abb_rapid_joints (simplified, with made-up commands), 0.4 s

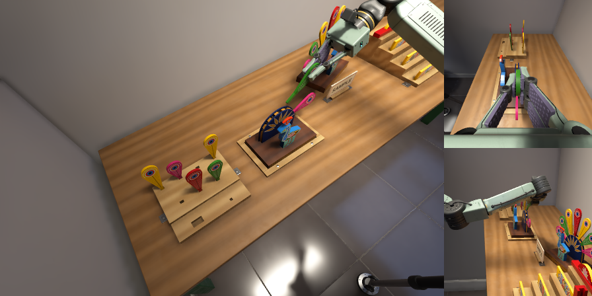R joints 77 83 -66 75 135 -93 112, 728 -205 209, 21 84 -50, 97 -24 0, 5. Torso joints 583. Base. Camera 541 300 602, 44 -35 -83, -72 -68 -9
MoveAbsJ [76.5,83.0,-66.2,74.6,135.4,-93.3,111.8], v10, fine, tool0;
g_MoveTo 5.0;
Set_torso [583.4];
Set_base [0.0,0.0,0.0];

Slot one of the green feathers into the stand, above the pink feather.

MoveAbsJ [77.9,80.9,-66.8,72.0,133.6,-96.3,107.9], v150, fine, tool0;
g_MoveTo 0.0;
